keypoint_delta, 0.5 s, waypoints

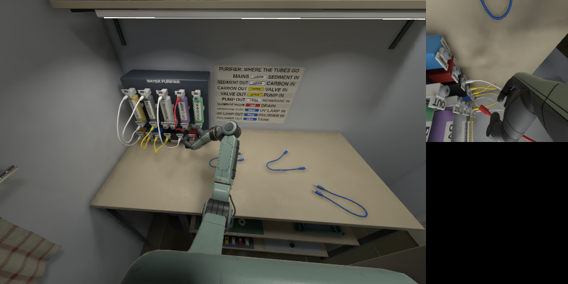R -146 493 599, -82 -9 57, -41 79 -46, 16, tips 22 32 129, 23 81 131, 8 53 89, -13 48 80. Base. Head -86 43. Camera 690, 0 68 73, 100 0 0

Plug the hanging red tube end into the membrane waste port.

R467503530506505507509500514t500500500i499500500m500500500r500500499 B500500500
